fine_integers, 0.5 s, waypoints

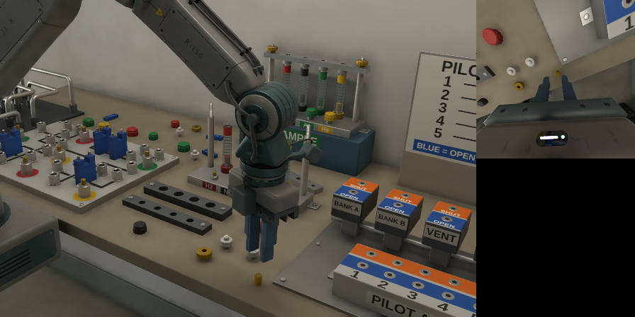R 246 -505 914, 0 1 -100, -34 -94 -1, 24. Base. Camera -357 -849 1369, 77 49 -40, 55 -83 3
24606,-50539,91421,-30874,5400,-48,2398,0,0,0

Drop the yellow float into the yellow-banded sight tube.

24187,-50820,87229,-30925,5444,17,2398,6,0,3
